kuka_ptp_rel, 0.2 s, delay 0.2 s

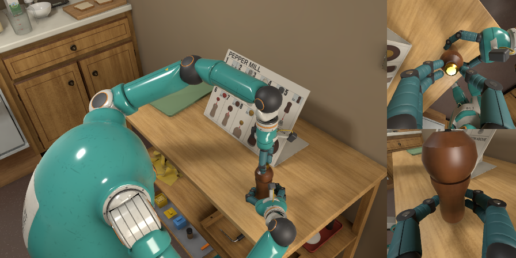R joints 40 38 12 117 93 -79 48, 486 -146 58, 26 89 -37, 96 -27 1, 41, tips 0 -29 145, 12 28 146, -12 31 146. L joints 144 19 -85 61 116 -92 126, 488 -142 170, -1 -2 -100, -60 -80 2, 29, tips 0 24 146, 12 -23 147, -12 -23 147. Torso joints 348. Base. Camera 92 -820 960, 21 74 -64, 94 -33 -8

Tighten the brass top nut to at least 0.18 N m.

R: PTP_REL {A1 0.05, A2 0.01, A3 -0.02, A4 -0.04, A5 -0.01, A6 -0.01, A7 0.01}
R: GRIP(26.6)
L: PTP_REL {A1 0.20, A2 0.08, A3 -0.43, A4 0.07, A5 0.26, A6 0.46, A7 7.55}
